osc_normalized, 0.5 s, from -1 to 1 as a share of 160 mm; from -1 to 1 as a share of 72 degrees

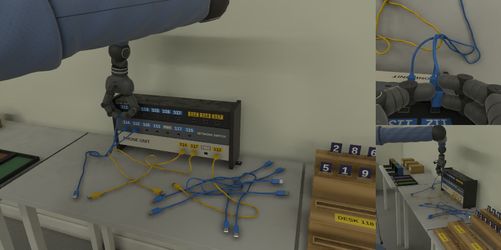R 813 -69 180, 4 14 -99, 0 99 14, 4, tips 0 -16 158, 15 8 160, -15 14 160. Base. Camera -197 -680 624, 87 29 -39, 30 -95 -4

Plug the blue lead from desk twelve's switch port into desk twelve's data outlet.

[0.039, -0.002, 0.001, 0.000, 0.000, 0.000, 1.00, 0.000, 0.000, 0.000, 0.000, 0.000, 0.000, 0.000, 0.000, 0.000, 0.000, 0.000, 0.000]
